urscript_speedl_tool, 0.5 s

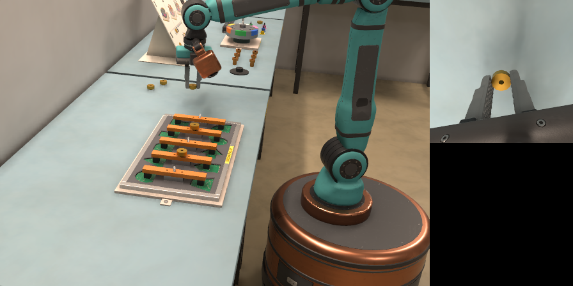R -37 579 1584, 0 100 1, 99 0 14, 24. Camera 647, 3 44 90, 100 -6 0

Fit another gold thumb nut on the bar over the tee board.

speedl(in_tool([-0.207, -0.038, -0.027, 0.01, 0.01, -1.72]), a=5)
rq_move(255)
